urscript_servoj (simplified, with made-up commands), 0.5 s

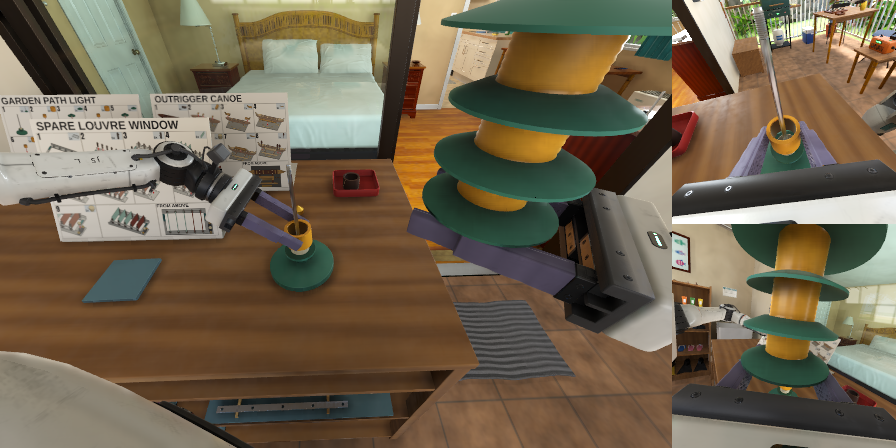R joints 56 60 -51 134 -61 21 -34, 376 9 316, 19 98 0, 98 -19 0, 77. L joints 110 76 -125 101 -31 51 99, 466 240 107, 21 -79 -57, -97 -25 0, 54. Torso joints 349. Base. Head 21 42. Camera 149 31 465, 69 27 -67, 37 -93 0
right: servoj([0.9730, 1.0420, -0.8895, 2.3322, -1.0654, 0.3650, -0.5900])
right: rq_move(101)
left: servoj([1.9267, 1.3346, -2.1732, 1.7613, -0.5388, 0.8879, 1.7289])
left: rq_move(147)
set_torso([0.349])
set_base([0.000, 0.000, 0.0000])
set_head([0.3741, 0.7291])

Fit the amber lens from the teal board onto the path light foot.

right: servoj([0.9793, 1.0441, -0.8907, 2.3330, -1.0663, 0.3673, -0.5836])
left: servoj([1.8683, 1.3214, -2.1755, 1.7489, -0.5179, 0.8516, 1.6706])
left: rq_move(159)
set_head([0.3719, 0.7283])
